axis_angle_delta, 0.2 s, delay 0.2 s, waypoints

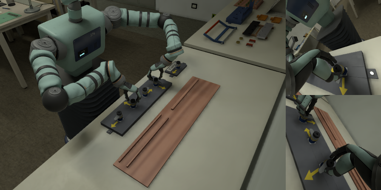R 435 -50 57, -1 -1 -100, 92 39 -1, 30, tips 13 18 105, 20 61 105, 5 61 106. L 436 161 57, 0 1 -100, 78 63 1, 29, tips 13 -19 104, 20 -61 105, 6 -61 105. Base. Camera 991 -681 795, -47 60 -65, 81 58 -5

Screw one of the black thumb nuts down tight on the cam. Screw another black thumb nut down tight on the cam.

right position: 0.0 -0.1 0.0; rotation: 0.01 0.00 1.00 49.7; gripper: 3.0; thumb: 0.0 0.0 0.0; index: 0.0 0.1 0.0; middle: 0.0 -0.1 0.0
left position: -0.2 0.0 0.0; rotation: -0.01 0.00 1.00 49.9; gripper: 3.0; thumb: 0.0 0.1 0.1; index: 0.0 0.0 0.0; middle: 0.0 0.0 0.0
base: 0.0 0.0 0.0
